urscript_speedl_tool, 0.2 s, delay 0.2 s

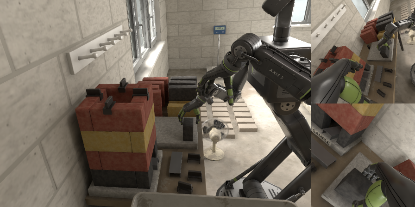R 144 676 1115, -5 100 -1, -100 -5 4, 68, tips 15 6 124, 21 89 125, 4 88 126, -12 88 122, -27 90 109. L 197 356 750, 0 100 1, 55 1 -83, 96, tips 15 12 123, 21 -106 124, 4 -106 125, -13 -107 122, -28 -104 102. Base. Camera 813, -3 44 90, 100 7 0

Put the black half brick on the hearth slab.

speedl(in_tool([0.000, 0.003, -0.066, 0.00, 0.00, 0.00]), a=5) # right
rq_move(78) # right
set_thumb([0.000, 0.000, 0.000]) # right
set_index([0.000, 0.000, 0.000]) # right
set_middle([0.000, 0.000, 0.000]) # right
set_ring([0.000, 0.000, 0.000]) # right
set_little([0.000, 0.000, 0.000]) # right
speedl(in_tool([0.000, 0.000, 0.000, 0.00, 0.00, 0.00]), a=5) # left
rq_move(0) # left
set_thumb([0.000, 0.000, 0.000]) # left
set_index([0.000, 0.000, 0.000]) # left
set_middle([0.000, 0.000, 0.000]) # left
set_ring([0.000, 0.000, 0.000]) # left
set_little([0.000, 0.000, 0.000]) # left
set_base([0.000, 0.000, 0.00])
